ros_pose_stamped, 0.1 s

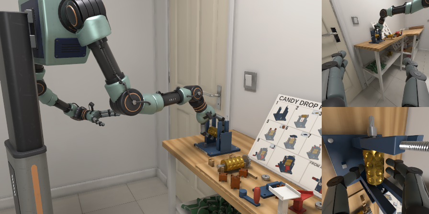R 626 -319 931, 55 -14 -82, 79 -23 57, 49, tips 0 -34 146, 12 32 147, -12 32 147. L 373 226 931, 44 -90 -2, -88 -43 -19, 126, tips 0 75 145, 12 -74 147, -12 -74 147. Base. Camera -316 -1098 1339, 60 76 -23, 78 -62 -2
right_pose: {position: {x: 0.6256, y: -0.3190, z: 0.9313}, orientation: {x: 0.762, y: 0.575, z: 0.185, w: 0.233}}
right_gripper: {position: 0.0485}
right_thumb: {thumb_x: 0.0000, thumb_y: -0.0339, thumb_z: 0.1455}
right_index: {index_x: 0.0115, index_y: 0.0317, index_z: 0.1470}
right_middle: {middle_x: -0.0115, middle_y: 0.0318, middle_z: 0.1469}
left_pose: {position: {x: 0.3729, y: 0.2256, z: 0.9307}, orientation: {x: 0.566, y: -0.435, z: 0.628, w: 0.312}}
left_gripper: {position: 0.1261}
left_thumb: {thumb_x: 0.0000, thumb_y: 0.0752, thumb_z: 0.1454}
left_index: {index_x: 0.0115, index_y: -0.0741, index_z: 0.1465}
left_middle: {middle_x: -0.0115, middle_y: -0.0741, middle_z: 0.1465}
base: {forward: 0.0000, left: 0.0000, turn_left: 0.000}

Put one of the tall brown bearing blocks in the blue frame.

right_pose: {position: {x: 0.6251, y: -0.3189, z: 0.9305}, orientation: {x: 0.762, y: 0.575, z: 0.185, w: 0.232}}
right_gripper: {position: 0.0508}
right_thumb: {thumb_x: 0.0000, thumb_y: -0.0351, thumb_z: 0.1456}
right_index: {index_x: 0.0115, index_y: 0.0329, index_z: 0.1470}
right_middle: {middle_x: -0.0115, middle_y: 0.0330, middle_z: 0.1468}
left_pose: {position: {x: 0.3730, y: 0.2253, z: 0.9309}, orientation: {x: 0.566, y: -0.435, z: 0.628, w: 0.311}}
base: {forward: -0.0002, left: -0.0001, turn_left: 0.000}
